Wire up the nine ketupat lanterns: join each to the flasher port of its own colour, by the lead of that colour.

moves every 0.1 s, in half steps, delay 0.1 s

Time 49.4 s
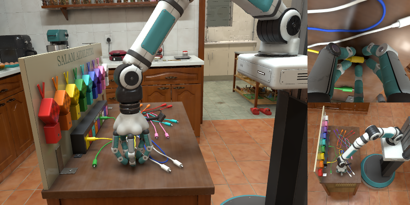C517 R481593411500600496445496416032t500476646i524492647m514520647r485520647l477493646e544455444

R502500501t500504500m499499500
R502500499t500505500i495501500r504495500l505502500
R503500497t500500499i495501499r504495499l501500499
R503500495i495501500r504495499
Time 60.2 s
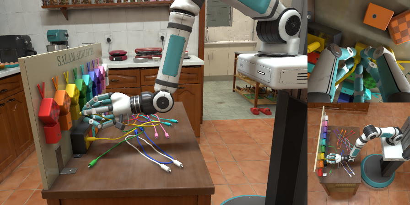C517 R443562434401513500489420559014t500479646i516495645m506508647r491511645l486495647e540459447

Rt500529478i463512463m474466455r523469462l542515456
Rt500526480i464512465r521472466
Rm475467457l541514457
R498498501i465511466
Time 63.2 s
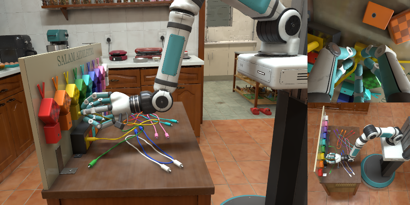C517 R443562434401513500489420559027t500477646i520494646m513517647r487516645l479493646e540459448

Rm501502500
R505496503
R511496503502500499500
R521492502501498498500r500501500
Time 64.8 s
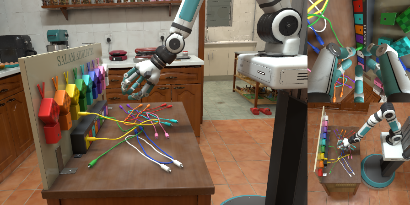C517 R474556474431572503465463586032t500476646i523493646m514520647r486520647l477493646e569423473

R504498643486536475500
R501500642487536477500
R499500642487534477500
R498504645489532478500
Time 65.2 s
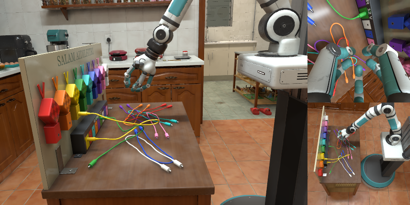C517 R475556504448584510483477596032t500476646i523493646m514520647r486520647l477493646e570423484

R497510647489532478500
R494514644489532478500
R488518638491532476500
R483526622492528475500
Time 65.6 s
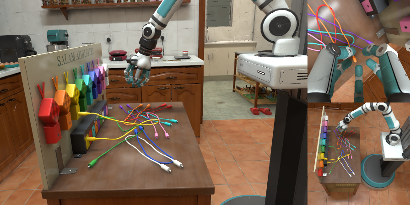C517 R474559535465593512503488599032t500476646i523493646m514520647r486520647l477493646e564429496

R476536601493524477500
R473546575493520477500
R470556553495514476500
R474560533496510480500
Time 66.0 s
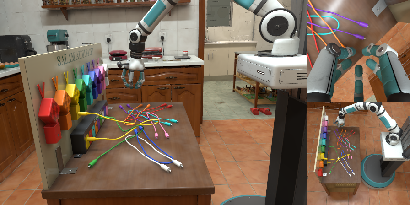C517 R469568555485598510518492598032t500476646i523493646m514520647r486520647l477493646e553444509

R486554515498506486500
R495540506498502492500
R500524500499500496500
R502512499
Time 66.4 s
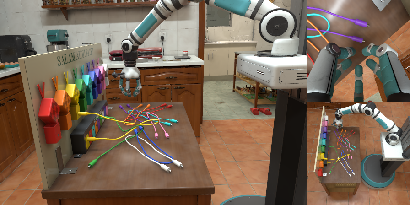C517 R466579559496600508521493598032t500476646i523493646m514520647r486520647l477493646e544459513

hold
hold
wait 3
R501498498
R501498496
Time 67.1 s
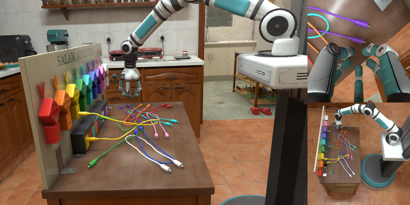C517 R466580558496600508521493598032t500476646i523493646m514520647r486520647l477493646e544460514

hold
hold
hold
R496508493502502501500
R490518486505502503500
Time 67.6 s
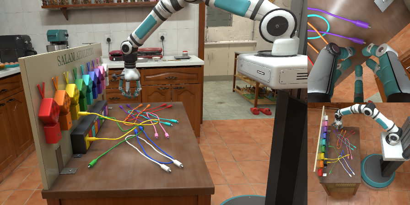C517 R466580558496600508521493598032t500476646i523493646m514520647r486520647l477493646e544460513

R488528483507500502500
R488534481507500502500
R492532486507502502500
R496526493
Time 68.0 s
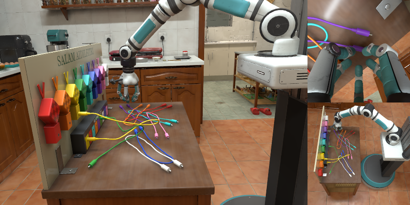C517 R463586555495599513522489597032t500476646i523493646m514520647r486520647l477493646e541464511

R499522496
R500516500498500501500
R501510502493500498500
R502506501488500495500
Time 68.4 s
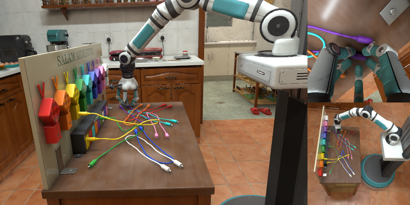C517 R462591554494599514523488597032t500476646i523493646m514520647r486520647l477493646e539467511

R502504501486500494500
R502506501488500495500
R502506501493500496500
hold
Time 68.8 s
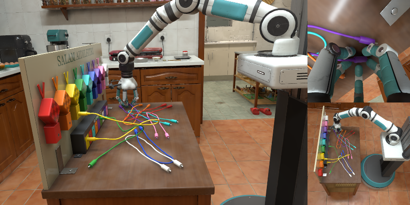C517 R462593555498600506522495597033t500476646i523493646m515521647r486520647l477493646e539471514

hold
Rm500499500
Rt500499501
hold
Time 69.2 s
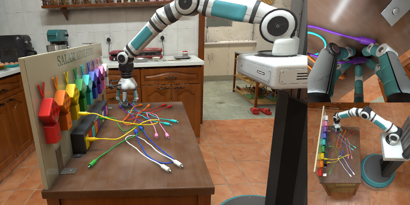C517 R462593555499600504522496597032t500476646i523493646m514520647r486520647l477493646e538473514

Rt500503500i497501500r502497500l503501500
R503500497t500505500i496501500r503496500l504501500
Rt500505500i496501500r503496500
R501500502t500505500i495501500r503495500l504502500
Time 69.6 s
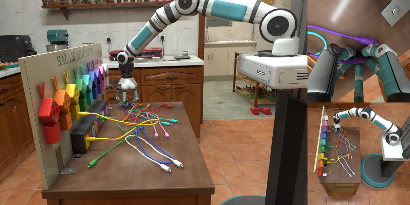C517 R462593554499600504522496597029t500478647i521493646m515520647r487518647l479493646e538472514

R499498504t500505500i495501500r503495500l504502500
R501494504t500505500i495501500r503495500l504502500
R501488502t500503500i495502500r504495500l505501500
R502482499t500499500i495502500r504495500l500499500
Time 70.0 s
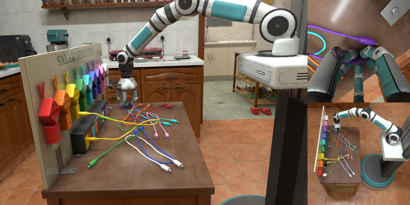C517 R462593555499600504522496597021t500484647i516495647m514520647r491513647l483495647e538473514

R503480495i495502500r504495500
R504482493t500503499i498501499m498498499r502497498l504501498
R505482490t500508497i494502496m495494497r505494495l510503496
R509484489t500511495i489504493m493491495r507491492l514505493
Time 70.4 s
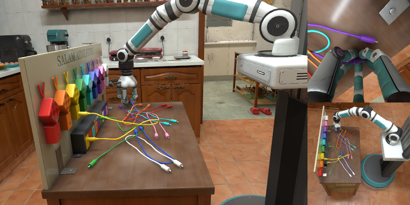C517 R462589554499600504522496597019t500483647i514495648m514519647r492510649l483495647e539470514

R513484488i489504493l511503494
R515480487t500507496m494492495r508491493l509502495
R519476488t500504498m498495498l508502496
R522472491
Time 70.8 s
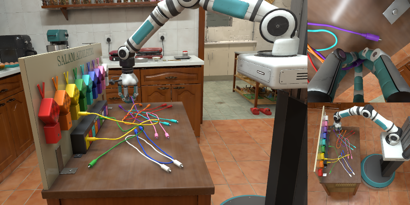C517 R464586552499600504522496597011t500488645i512495646m510515644r493509646l489496645e541465512

R519478494m499496498
R511488497i490505494
hold
hold
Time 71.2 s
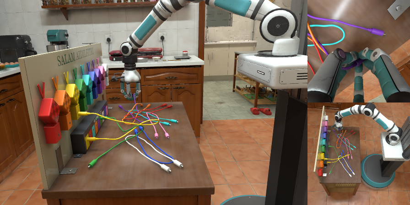C517 R468582550499600504522496597012t500488646i513495646m511515644r493509646l489496645e543459511

R502482499501498502500t500508495i485508489m496492496r510487490l511504492
R502462499502496506500t500518488i472512477m487480486r518476477l524508480
R503440495507492515500t500528478i461515460m479470471r525466460l536512464
R505426488511488524500t500528477i459515456m479469468r525465456l536512463
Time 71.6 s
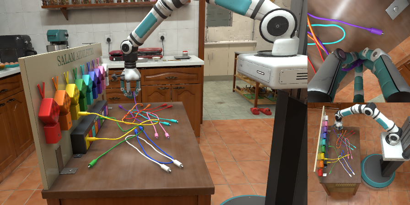C517 R468578550497600505521496598010t500489645i512495646m510514644r494508646l491497644e544456511

R505412475516480531500
R505408463519474536500t500521483i464515464m483474476r522469465l529510473
R505414442522470539500t500517488i469514472m486478483r519474474l524508480
R505428419525466541500t500520485i465515467m484475479r521471469l528509475
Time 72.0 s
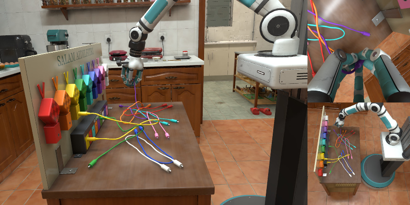C517 R468561546474595514509488599007t500491644i511495645m510513643r495508645l492498642e557437503

R503446394527460540500t500523482i462516461m481473474r523468462l532510470
R501464374526456538500t500526479i460517456m479470469r525465456l535510465
R502482363526456536500
R502500361524456532500r524466457
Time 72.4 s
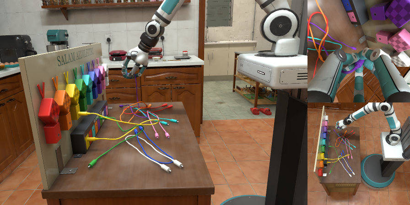C517 R467548524442579519487468594007t500491644i511495645m510513644r495508645l492498642e570424491

R502518361524456530500l534510465
R500538368523458528500t500527477i461515460m478470467
R500566383520462525500
R497590403518468519500
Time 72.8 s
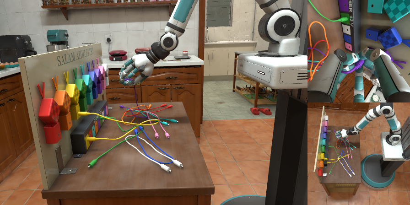C517 R467551495421561510469446578007t500491644i511494645m510513643r495508645l492498642e566425482

R494608431515476514500
R485614457512482513500
R464604478511488515500
R445584490509494516500
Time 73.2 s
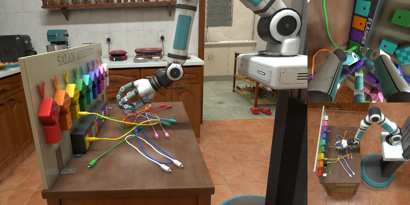C517 R464573478414550502462433564007t500491644i511494645m510513643r495508645l492498642e545443477

R441554497505496515500
R446528502502498512500
R461512503500500508500
R478504503t500525479i463514463m479472470r523467462l533510468
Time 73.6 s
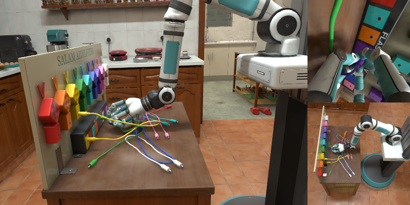C517 R452586476409541501468426559007t500491644i511494645m510513643r495508645l492498642e534462476

R492500502t500523482i465513468m481474474r521470467l530509473
Rt500519486i470512474m483478480r518474473l525507479
hold
R500498500
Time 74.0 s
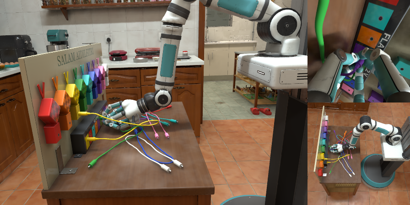C517 R449587476408539501469426559007t500491644i511494645m510513644r495508645l492498642e533464476

hold
R496500501501500502500
R492500502
R492500502
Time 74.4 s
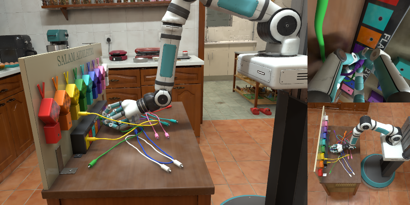C517 R449587476408539501469425559007t500491644i511494645m510513644r495508645l492498642e533464476

R494498502
R494498502
R492496502
R490496503
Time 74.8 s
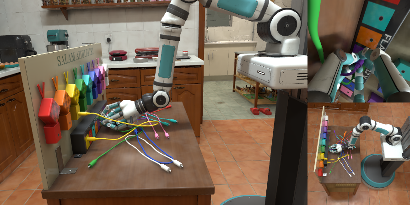C517 R447587476408539501469425559007t500491644i511494645m510513644r495508645l492498642e532465476

R490498501t500521485i468513472m482477478r520472471l527508477
R487498500t500524482i465514467m480474474r522469466l530509472
R487498500t500526479i462515462m478471469r523467461l533510467
R487496500t500527477i461515459m477470467r524466458l535510465
